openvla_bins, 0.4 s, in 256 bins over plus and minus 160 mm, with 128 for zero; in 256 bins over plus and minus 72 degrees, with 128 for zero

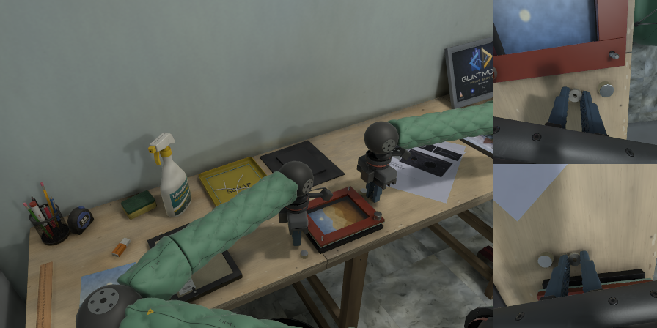R 381 95 1184, 9 80 60, 47 49 -73, 17. L 136 202 1077, 9 80 60, 3 60 -80, 18. Camera 844, -9 -80 -60

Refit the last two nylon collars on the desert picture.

117 102 111 125 95 104 0 134 104 106 124 96 104 0
